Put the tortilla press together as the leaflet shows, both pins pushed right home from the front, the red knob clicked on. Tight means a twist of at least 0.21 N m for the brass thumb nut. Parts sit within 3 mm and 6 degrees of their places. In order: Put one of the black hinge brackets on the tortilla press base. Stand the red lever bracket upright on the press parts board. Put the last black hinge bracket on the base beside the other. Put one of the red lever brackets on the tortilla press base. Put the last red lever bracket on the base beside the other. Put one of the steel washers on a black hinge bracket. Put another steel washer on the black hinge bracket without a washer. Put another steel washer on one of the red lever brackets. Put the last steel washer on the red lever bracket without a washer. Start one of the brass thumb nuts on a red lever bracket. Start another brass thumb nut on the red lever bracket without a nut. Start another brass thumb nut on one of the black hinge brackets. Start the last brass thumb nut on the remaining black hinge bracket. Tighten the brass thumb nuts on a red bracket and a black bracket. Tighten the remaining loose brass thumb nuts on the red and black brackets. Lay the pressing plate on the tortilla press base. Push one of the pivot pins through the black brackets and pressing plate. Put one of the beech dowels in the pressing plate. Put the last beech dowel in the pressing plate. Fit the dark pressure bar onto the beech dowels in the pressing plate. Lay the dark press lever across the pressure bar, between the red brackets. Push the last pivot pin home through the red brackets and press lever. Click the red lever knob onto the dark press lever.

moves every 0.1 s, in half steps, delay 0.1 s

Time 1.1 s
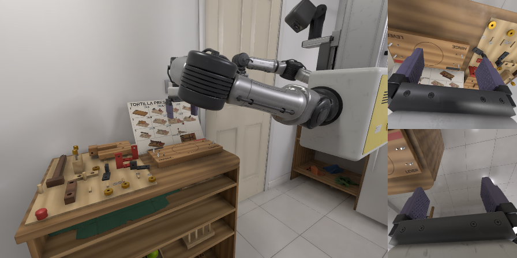C514 R565520511500600500586500551094e644488525 L489534423500600500414500449094e507501345

hold
B500504500
B500514500
B500528500
B500542500
B501552500
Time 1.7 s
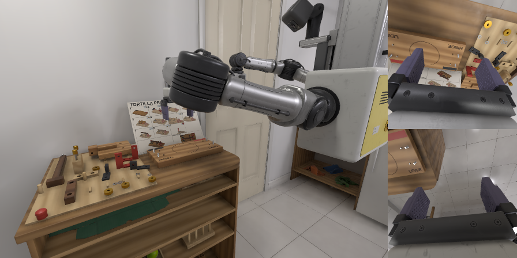C514 R561520508500600500586500551094e639488522 L485535421500600500414500449094e502501342

B501558500
B500561500
B500560500
B501556500
B501549500
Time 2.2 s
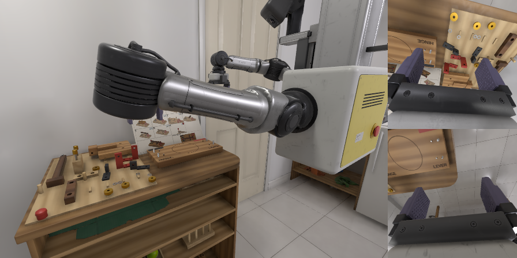C514 R530520490500600500586500551094e612488506 L454534403500600500414500449094e475501326

B500538499
B500526499
B500511500
hold
hold
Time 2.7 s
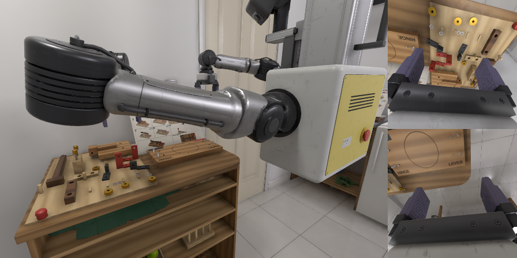C514 R517520482500600500586500551094e597488497 L441534395500600500414500449094e459501317

hold
hold
hold
hold
hold
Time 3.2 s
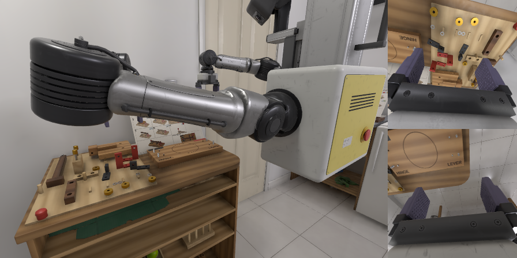C514 R518520483500600500586500551094e597488497 L442534396500600500414500449094e460501317

hold
L497500499
L495504498
L492506497501498497500
L487510494503498497500
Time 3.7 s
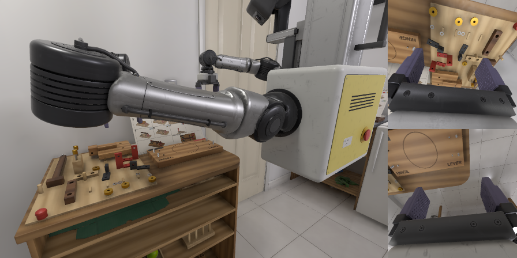C514 R518520483500600500586500551094e597488497 L441535395500600500414500449094e460501317

L483512494505498496500e500516494
L480516493505496496500e500516494
L477520492505496496500e498524494
L474524495505498496500e496532495
L473526498505498496500e496528500
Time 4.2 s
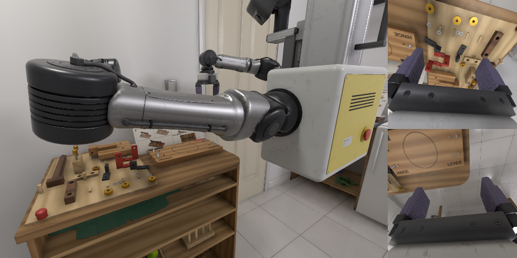C514 R518520483500600500586500551094e597488497 L436538394504600504416506446094e459507315

L473530498504498494500e494530502
L472532500506498493500e491538506
L472536507506500493500e490538508
L474538510504502494500e490532513
L475538514502502495500e486532518
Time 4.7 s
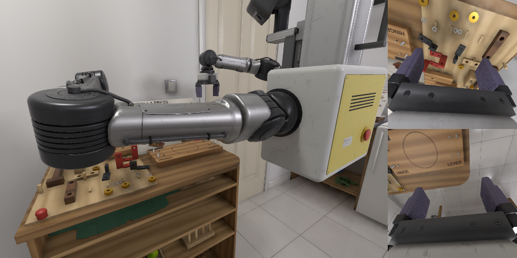C514 R518520483500600500586500551094e597488497 L428548394510599510417514446094e458516316

L476536520503504497500
L477536524503506497500
Re500502500 L479534528501506497500e486524531
L480530531500506500500e483516534
L476526537499510503500e482512541
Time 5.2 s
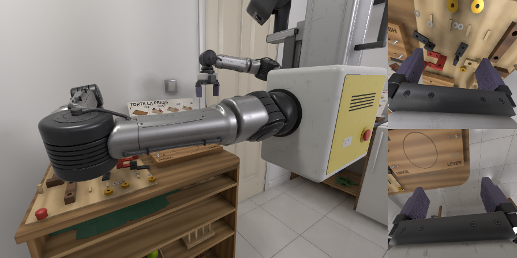C514 R518520483500600500586500551094e597488497 L422557400514598511415518450094e454525322

L479522539499510503500e484508541
L480516536497508503500e485502538
L481512533498510505500e485496538
L480506531497510508500e488492535
L481500529497508508500e488490535
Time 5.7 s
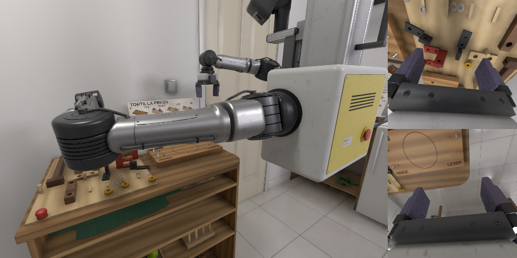C514 R518520483500600500586500551094e597488497 L416562409512599508410514458094e450526334

L481496527497508508500e490490534
L482494524495506509500e491486532
Re500496500 L482492520495506509500e494482528
L482490515497506508500e496482523
L485488512497504508500e499484520
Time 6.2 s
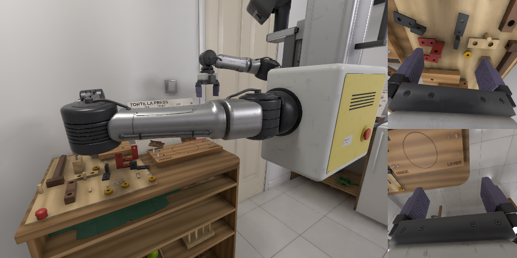C514 R518520483500600500586500551094e597487497 L411560416505600503407506464094e448522342

L488490509496502506500e498486516
L490490508498502505500e499488513
L491492506497502503500
L494496502499502503500
hold
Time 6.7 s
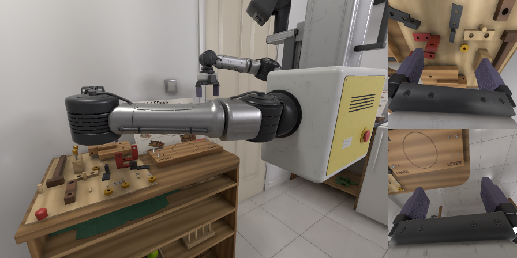C514 R518520483500600500586500551094e597488497 L408558418501600500406500466094e447519347

hold
hold
R529500508500502500500 L500528500500500500460
R560502517500506500500 L500556500498500501460
R590504527500514500500 L503576501498500501460
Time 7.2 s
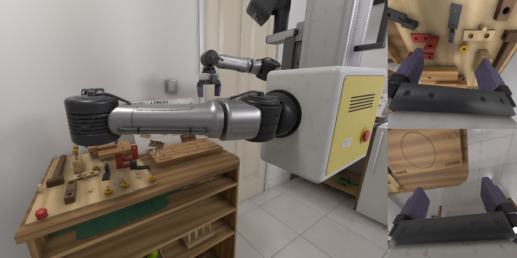C514 R522520484500600500587500550094e599488498 L407562418500600500406500466094e447520346

R609506530500522500500 L503578501500500500500
R616508532500528500500e615500534 L500562500500500500460
R616510532499532498500e617500525 L500540500500500500460
R616512532499536498500e616506517 L500536494496498501460
R619514530497538499500e618514510 L499538487493498503462
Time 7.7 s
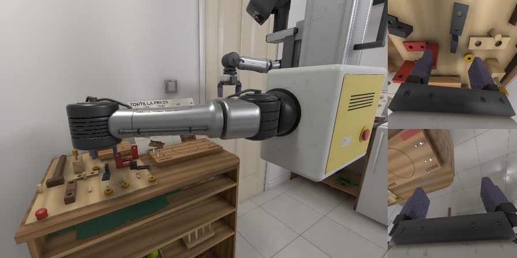C514 R550522493499600501596500528094e627488508 L408573420502600503406503467061e447523347

R623514529497538499500e619516503 L503538486491498506500
R625514533499538498500e618518494
R625514533499538498500e617522486
R625512533499538498500e614526479
R625512533499538498500e614530472
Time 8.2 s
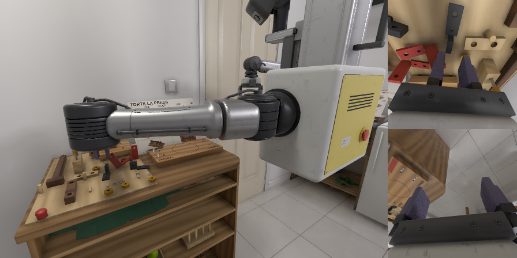C514 R578525501499600500600501496094e660493508 L406573418501600504406502466027e447523346

R623512533499536498500e607532466
R625510533501532497500e602534460
R622508532501528497500e594534454
R613506531499522498500
R598502526499514498500
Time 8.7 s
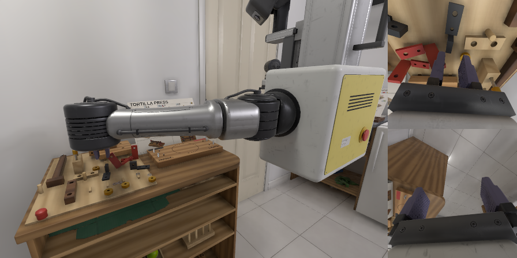C514 R609529510499600500594501465094e689502499 L406573419500600503406501466027e447523346

R575500520
R553498514
R528498506
R513498501
hold
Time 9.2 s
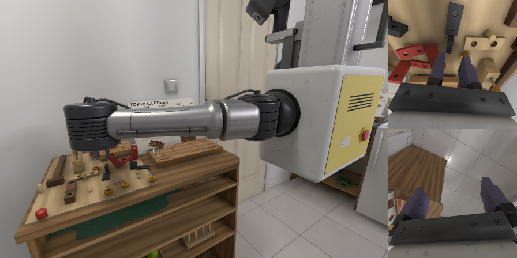C514 R625529515499600500591501459094e701508492 L406573419500600503406501466027e447523346

R509498501499502498500
hold
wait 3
R511498500
R513498501
R515498500
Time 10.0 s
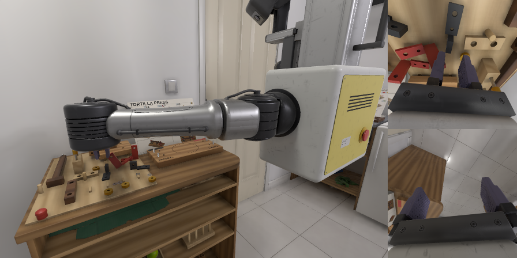C514 R626529515500600500591500459094e701508492 L406573419500600503406501466027e447523346

hold
R511498500
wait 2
L518556497
L523574498
L528590495489504500500
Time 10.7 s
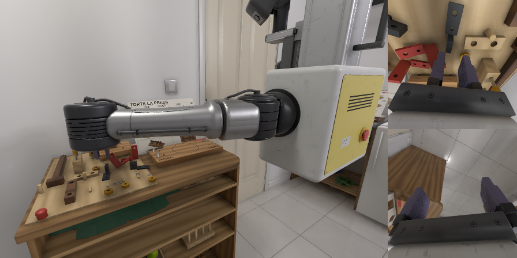C514 R626529515500600500591500459094e701509491 L406573419500600504406501466027e447523346

R517498500 L519512499499500498500
hold
hold
L486492501
hold
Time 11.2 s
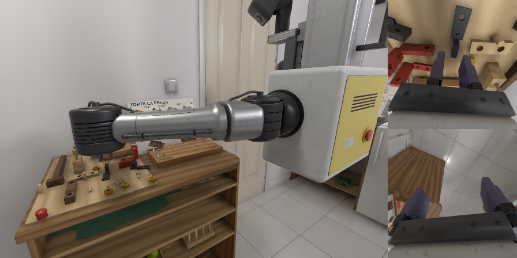C514 R628528516500600500591500458094e701509491 L408576419500600505406502465028e447524345

L508506499
L511514496494502500500
L509518494489504500500
L504512494
L503506497
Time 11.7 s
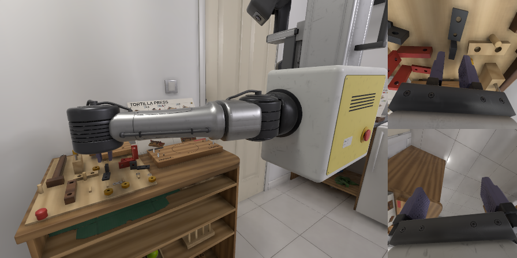C514 R628529516500600500591500459094e701509491 L408577418500600501406500466028e447524346

hold
hold
L497518503
L497534503
L499538503
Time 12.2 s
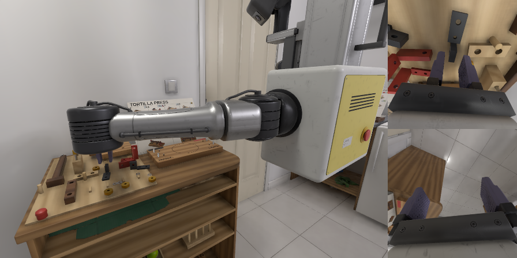C514 R627529516500600500591500459094e701509491 L408579418500600500406500467028e447525346

L501534502
L500528500
L500520500
L500512500
hold
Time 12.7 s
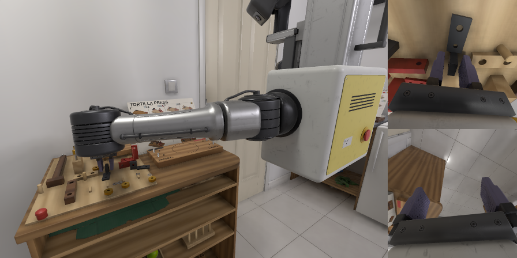C514 R628529516500600500591500459094e701509491 L408587418500600500406500466028e447527348

hold
L500500500501500502472
hold
hold
hold
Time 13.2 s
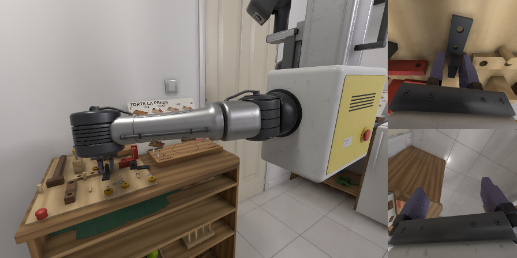C514 R628529516500600500591500459094e701509491 L408588418500600500406500467028e447527347

hold
hold
hold
hold
L500476500
L503450503498502501500
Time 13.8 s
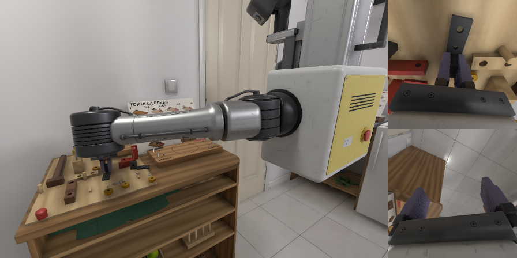C514 R628529516500600500591500459094e701509491 L408588418500600500406500467012e447527347

L514430514498514501500e498476501
L527424526499530498500e498474507
L551426542499546498500e498478518
L570438558500558500500e498482527
L585452570500570500500e496484540
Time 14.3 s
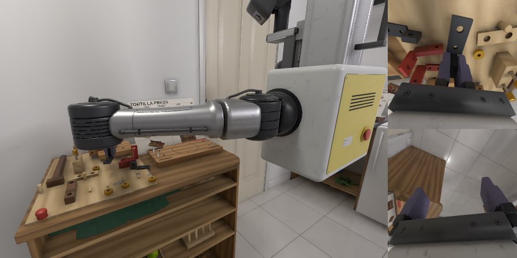C514 R627529516500600500591500459094e701508491 L414571424500600500401500487012e446522348

L591468574499576498500
L595484577499580498500
L595498579500580500500
L595514577500574500500e503498568
L592526576500568500500
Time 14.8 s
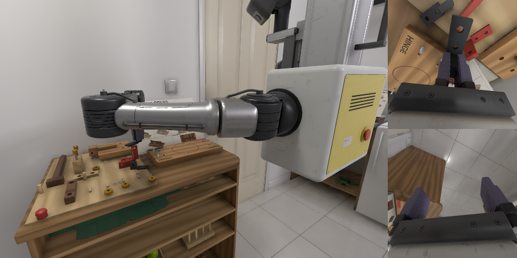C514 R628529516500600500591500459094e701508491 L439563444499600500417500555012e446520363

L582536567500556500500
L569542555502540499500
L548536539502522499500
L528526523
L513514510
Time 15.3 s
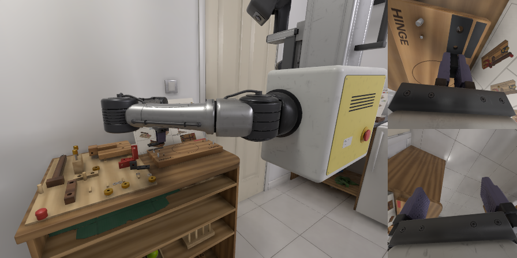C514 R628529516500600500591500459094e701509491 L459573461500600501450499586012e447523380

L503504503
hold
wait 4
L498498501
hold
hold
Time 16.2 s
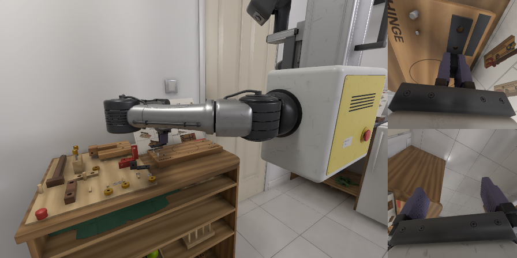C514 R628529516500600500591500459094e701509491 L460574462500600501449499586012e448524381

hold
L502510499
L501522497499500498500
L501526497
L500522500
L500522500
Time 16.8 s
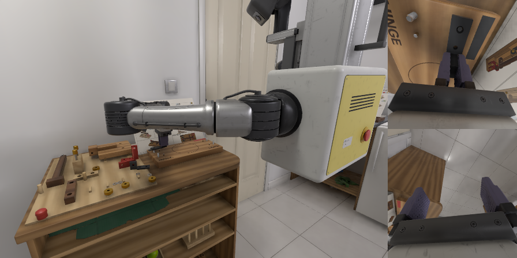C514 R628529516500600500591500459094e701509491 L461578462501600500449500586012e448526381

L500518500e500498500
L500510500e500496500
hold
hold
hold
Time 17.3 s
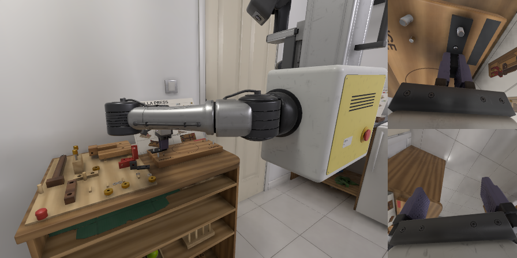C514 R628529516500600500591500459094e701509491 L461582462500600500449500586012e448526382

L500502500500502500510
L500502500500502500508
L500502500500500500500
hold
hold
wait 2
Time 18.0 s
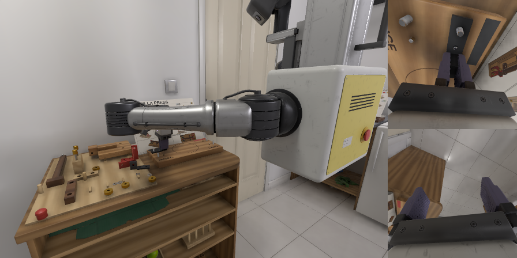C514 R628529516500600500591500459094e701509491 L461582462500600500450500587012e448526381

hold
hold
hold
L500488500
L500464500
L497448497
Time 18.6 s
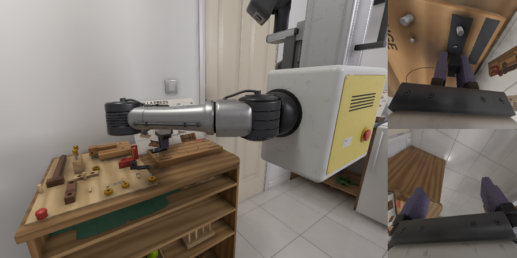C514 R628529516500600500591500459094e701509491 L461581462500600500450500587020e448526381

L491446493
L476452482502500495500
L458458465506500487500
L437466450510500481504
L424476438514502475500
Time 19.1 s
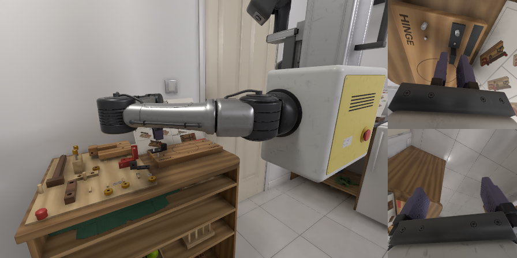C514 R628529516500600500591500459094e701509491 L454567456507600504450500587020e447522375

L418488433516502470500e493506417
L415496432517502467500e498506423
L418508433518500469500e501510437
L423520436515500473500
L436532446513502478500
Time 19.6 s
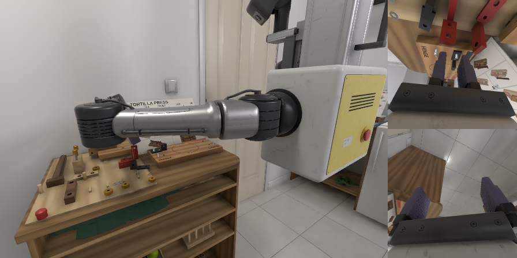C514 R628529516500600500591500459094e701509491 L432566438533592519451500587024e446524354

L452544461509502484500
L469548476505500490500
L485542489
L494526496
L497512499
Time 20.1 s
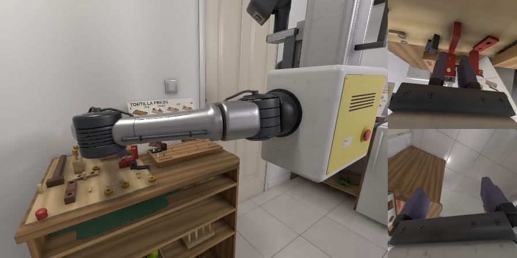C514 R628529516500600500591500459094e701509491 L422576430544587524452500588024e446529350

hold
hold
hold
L503518501
L502534499
L502540499
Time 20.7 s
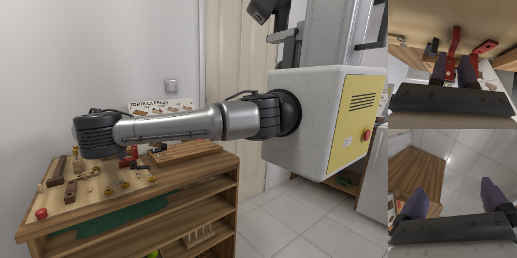C514 R628529516500600500591500459094e701508491 L422578430543587524452500587024e446530351

L500534500502500499500
L500528500
L499520498
L500512500
hold
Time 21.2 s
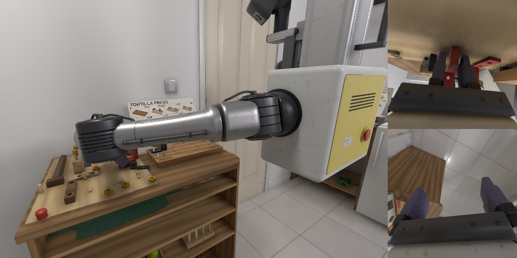C514 R628529516500600500591500459094e701509491 L422587430544586525452500588024e447533351

L500500500
L500498500500500500476
hold
L500500500
hold
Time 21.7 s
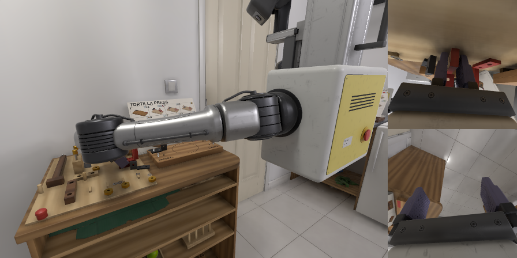C514 R628529516500600500591500459094e701509491 L422588430544586525452500588014e447533351

hold
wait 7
L500490500
L499476498499500503500
L497460497492500514500e500474489
L491450493484500530500
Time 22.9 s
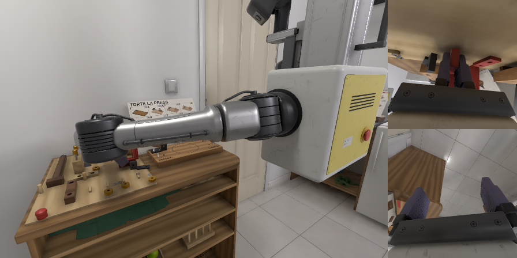C514 R628529516500600500591500459094e701509491 L423586430543587524452500588012e447532351

L484448481471500552500
L476454466459500572500
L469464454457500581500
L466476447456500584500
L465490443456500584500
